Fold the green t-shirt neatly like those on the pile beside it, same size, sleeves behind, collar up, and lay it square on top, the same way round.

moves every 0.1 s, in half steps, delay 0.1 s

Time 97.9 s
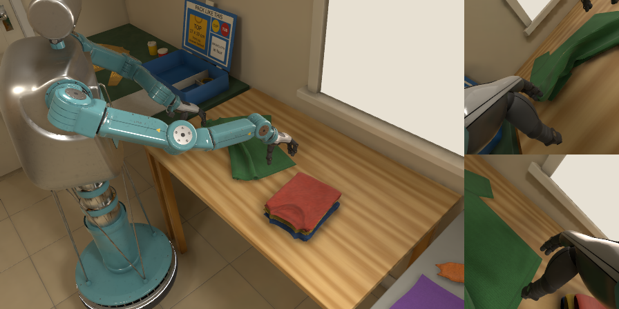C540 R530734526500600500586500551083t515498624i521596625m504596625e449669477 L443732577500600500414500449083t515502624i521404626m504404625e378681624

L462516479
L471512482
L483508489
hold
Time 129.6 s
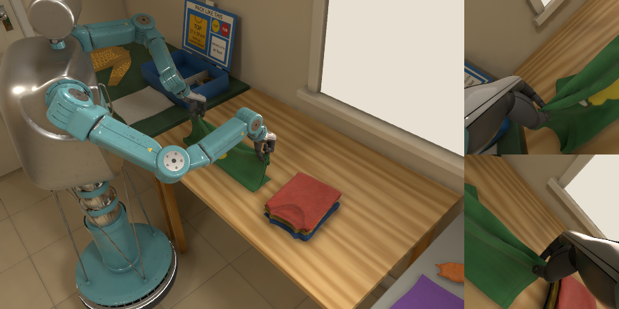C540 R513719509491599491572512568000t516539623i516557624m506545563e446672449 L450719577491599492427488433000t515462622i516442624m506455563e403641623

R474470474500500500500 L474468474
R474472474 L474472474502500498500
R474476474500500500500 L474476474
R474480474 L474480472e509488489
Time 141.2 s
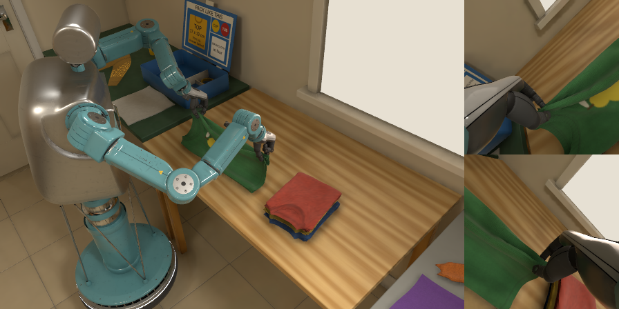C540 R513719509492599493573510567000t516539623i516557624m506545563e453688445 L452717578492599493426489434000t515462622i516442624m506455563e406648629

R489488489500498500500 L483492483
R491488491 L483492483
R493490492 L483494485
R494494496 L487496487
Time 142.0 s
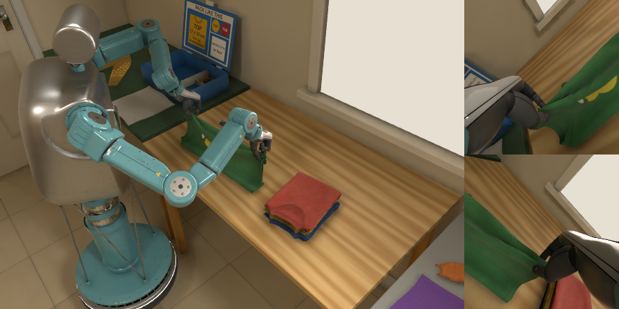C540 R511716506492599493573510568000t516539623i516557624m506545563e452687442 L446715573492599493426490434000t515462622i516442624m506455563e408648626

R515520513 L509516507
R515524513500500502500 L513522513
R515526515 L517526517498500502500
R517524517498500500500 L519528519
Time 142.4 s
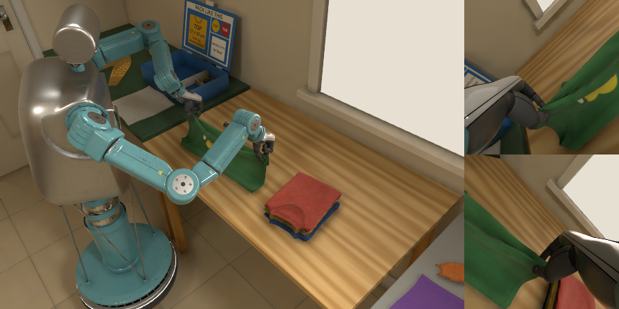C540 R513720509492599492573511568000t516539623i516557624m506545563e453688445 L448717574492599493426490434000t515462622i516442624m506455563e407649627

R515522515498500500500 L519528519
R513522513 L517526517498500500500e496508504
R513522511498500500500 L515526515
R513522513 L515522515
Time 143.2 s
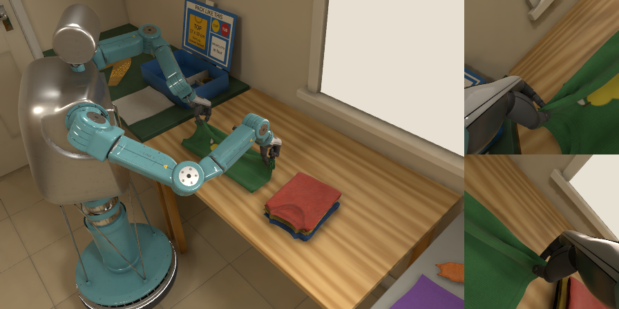C540 R519730514490599490572514567000t516539623i516557624m506545563e455689455 L455728581489599491426486434000t515462622i516442624m506455563e406655629

R513518511498500502500 L513522513498500502500
R513518511498500502500 L513520515498500502500
R513518511498500502500 L515520513498500502500
R511518511498500502500 L513518513498500502500
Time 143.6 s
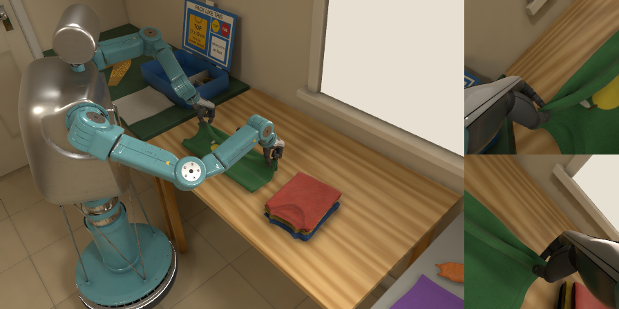C540 R522734517488599489572516567000t516539623i516557624m506545563e456689460 L458733584488599490426484434000t515462622i516442624m506455563e405657629

R511516511498500502500 L513518511498500502500
R511514509 L513516511498498502500
R511512509498500500500 L511514511498500502500
R511510509496500502500 L511512511498500500500
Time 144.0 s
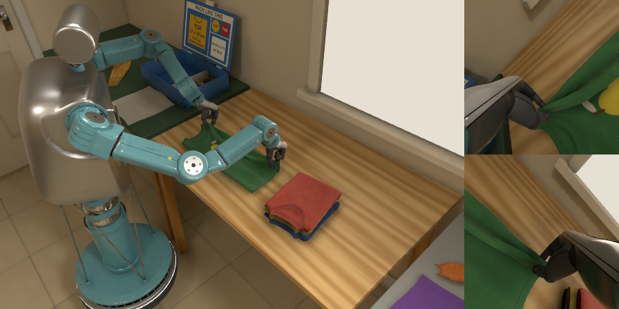C540 R524737519487598488572518567000t516539623i516557624m506545563e457688465 L460737586486598488427482434000t515462622i516442624m506455563e405660629

R511510511 L511510511498500500500
R511508511 L513508511
R511508509 L513506511498500502500e502496498
R511504509 L511506509
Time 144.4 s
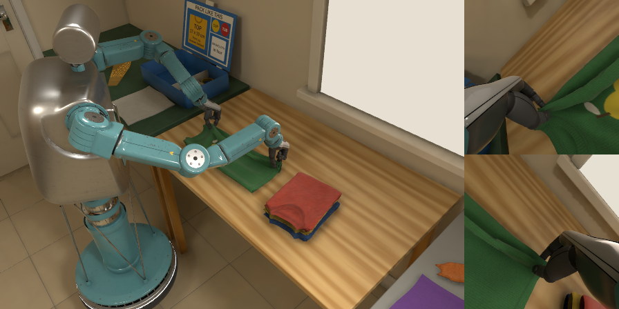C540 R526740521485598486572520567000t516539623i516557624m506545563e458686471 L463739589485598487427480435000t515462622i516442624m506455563e405661629

R509504509498500500500 L509504509
L504502506
hold
hold
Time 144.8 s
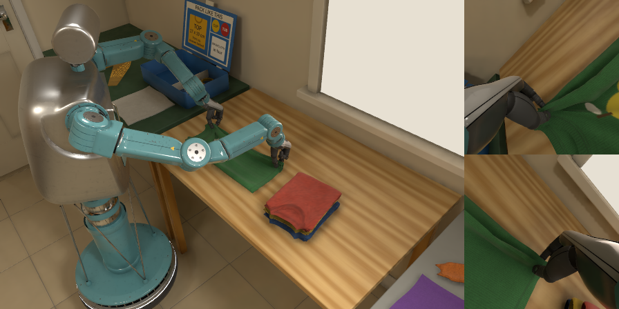C540 R528740523485598485571521567000t516539623i516557624m506545563e459684475 L465740590484598486427479435000t515462622i516442624m506455563e405661629

hold
R500502500 L502502500
R502504502t500502499i500497499m500500502 L502504502
R504504504t500497500i500502500m500499507 L502504504t500499500i500502500m500500502
R504500506t499493501i499505501 L504502506t500506501i499496501m500501504
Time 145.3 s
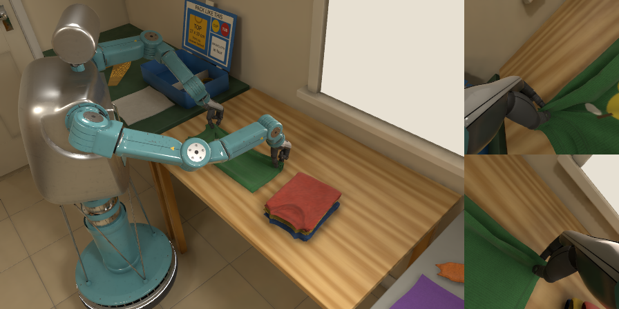C540 R528741523485598485572521567000t516538623i516557624m506545563e458684475 L465740590485598486427479435000t515462622i516442624m506455563e405661629

R506500504t499490501i499509501m500499509 L506500506t500509502i499493502m500503508
R506500504i499506501 L506500504t500509501m500501509
R504500506t500492500i499507500 L504500504t500509501i500493501
R504500506t501498500i500502500 L504500504t500503501i500498500
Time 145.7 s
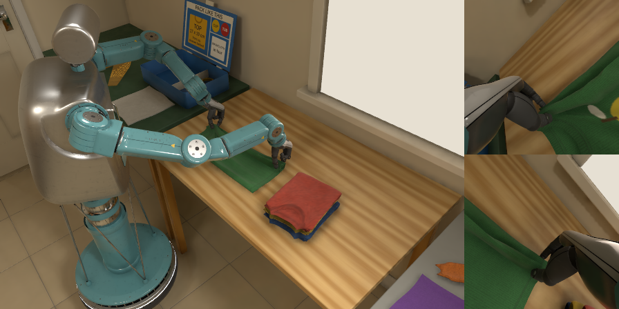C540 R529741524485598485571521567010t515529624i515565625m507543573e459683477 L466740591485598486427479435008t515469624i515436626m507458570e405661629

R506500506t501494500i500506500 L504500506t500506500i500494499m500499502
R506500506t500498500i500502500 L506500506t500501500i500499500
R504500506t500493500i500507500 L506500506t500506500i500494500
R504500504t500498500i500502500 L504500504t500502500i500498500
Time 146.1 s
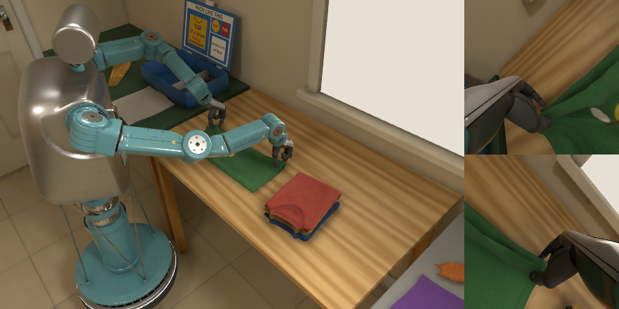C540 R530741525485598485571521567018t515524624i515570625m507543574e459681480 L467740592485598486427479435017t515475624i515431625m507456574e405661629

R506500504t500493500i500507500 L504500504t500508500i500493500
R504500504 L504500504
Ri500504500
hold
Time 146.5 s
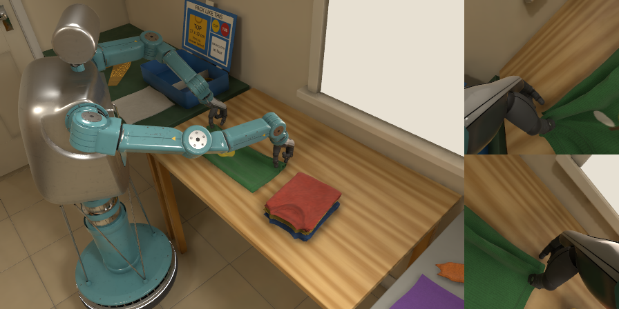C540 R531741526485598485572521567026t515518624i515576625m507543574e459679483 L468740593485598486427479435026t515481624i515425625m507456574e405661629

hold
hold
R500492500 L500494500i500499500
R500484500t500499500i500501500 L500486500t501501500i500498500
R500478500 L500478500
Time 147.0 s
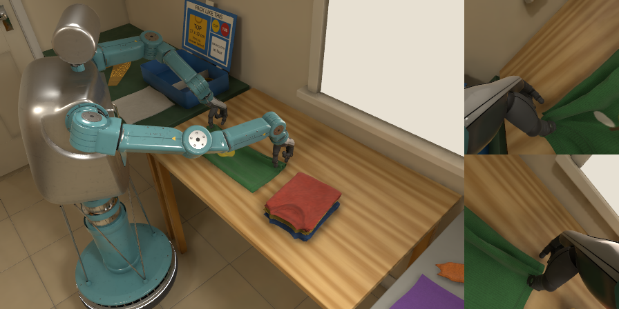C540 R531740526485598485571521567029t515517624i515577625m507543574e460679483 L468739593485598486427479435029t515484624i515423626m507456574e405661629

R500476500t500498500i500502500 L500474500t500502500i500498500
R500472500 L500472500
R502470500t500498500i500502500 L500470500t500502500
R500472500 L500472500i500499500
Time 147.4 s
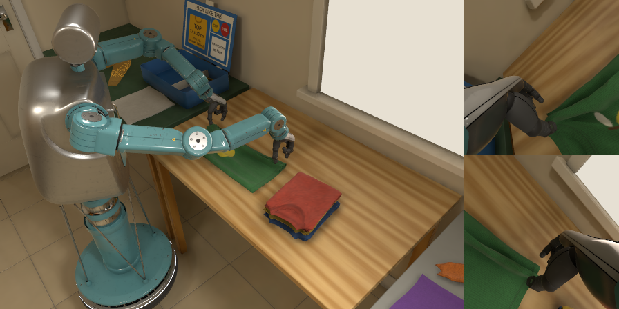C540 R531734526485598485572521567031t515515624i515579625m507543574e460678480 L468733593485598486427480435032t515485624i515421626m507456574e405658630

R500474500 L500474500i500499500
R500478500500500502500t500499500 L500476500t500501500e500482502
R500482500 L500482500e502482500
R498490502 L500490500
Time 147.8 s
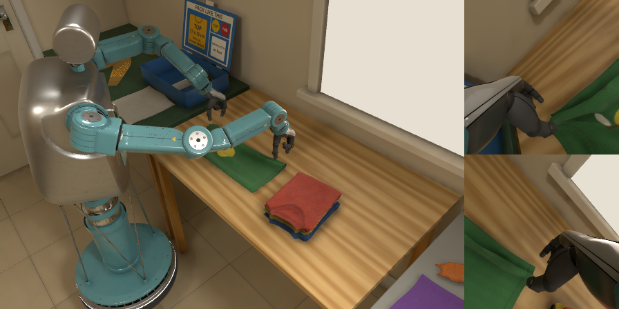C540 R531729526485598485571521567033t515514624i515580625m507543574e461677480 L468729593485598486427480435033t515486624i515420625m507456574e405655631

hold
hold
hold
R491500491504500498500t500501500i500499500 L491500491502500498500t500499500i500501500
R481498479506500494500t500502500i500498500 L481500481504500496500t500497500i500502500
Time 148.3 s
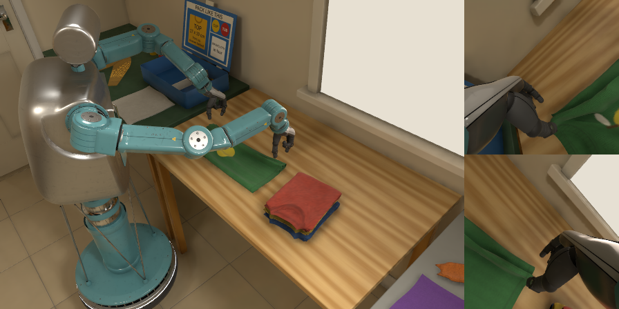C540 R531728526485598486571521567033t515514624i515580625m507543574e461678477 L468728593485598486427480435033t515486624i515420625m507456574e405654631

R472500468507502491500t500504500i500496500 L472498472507500491500t500496500i500504500
R468498468507500491500t500502500i500498500 L468498468507500491500t500498500i500502500
R462500467509500491500t500502500i500498500 L464500466507500491500t500498500i500502500
R459500465509500491500t501506499i501494499m500500498e474530418 L463502464509500491500t500494499i500506499m500500498
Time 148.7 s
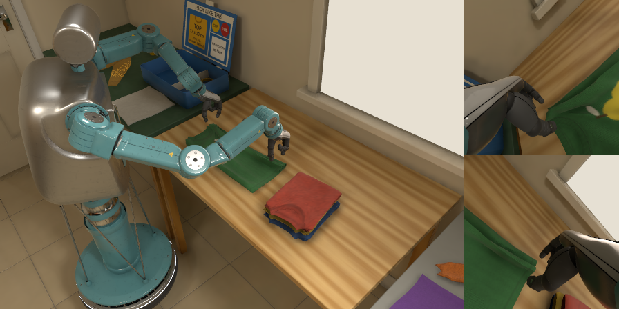C540 R526728521491599490573514567029t515516624i515577625m507543574e458686465 L463728588490599491426486434029t515484624i515423626m507456574e405654630

R459500461509500491500t500503500i500497500m500500501 L461500461509500489500t500497500i500503500m499500500
R459498461509500491500t500503500i500496500m499500500 L459500459509500489500t500497500i500504500
R457500461509500491500t500500501i500500501m500500501 L459502459509500491500i500501500m500500501e520502475
R457500461510498493500i500499500 L461502461509500491500t500499500i500502500e522502468
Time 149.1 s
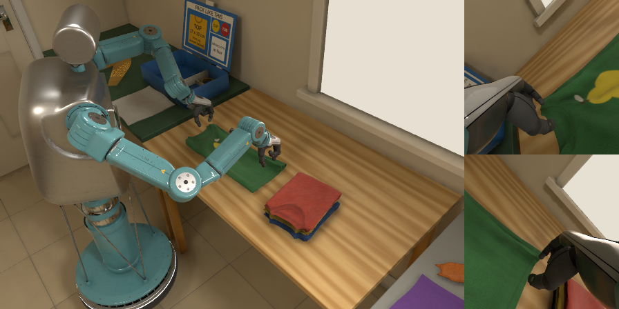C540 R518728513498600497574504568023t515520624i515573625m506543574e452692448 L455728580498600497425496434024t515480624i515427625m506456574e407655628

R459500461510498493500t500505500i500494499m500500499 L463500462507500491500t500494499i500506499m500500499e522504466
R461502463508500493500t500504500i500497500m500500501 L463502464508500493500t500497500i500503500m500500501
R464514468506500494500i500497499m500501500 L468512466508500493500t500497500i500503500m500501500
R468522470506500494500i500500501m500500501 L470522468506498494500t500500501i500500501m500500501
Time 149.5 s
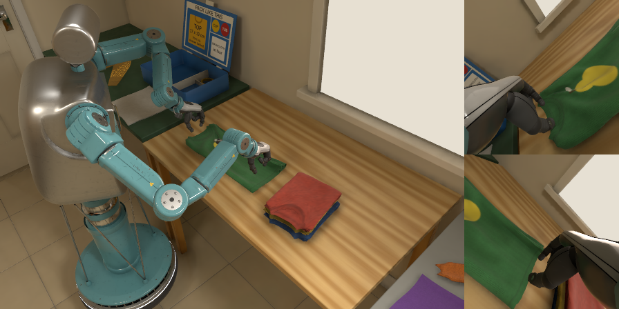C540 R509728505504600503573495568019t515523624i515569625m506543573e443694433 L447728573504600503425505434018t515476624i515431625m506456573e412656621

R470530474506500496500t500502500i500497500 L474532472504498496500t500499500i500502500
R474534476504500498500t500506499i500494499m500500498 L478536477504498498500t500494499i500506499m500500498
R479536479504500498500t500501500i500499500m500501500 L481534481504498498500t500499500i499500500m500500501
R483530483m500500501 L485530485504498498500i500499500m500500501
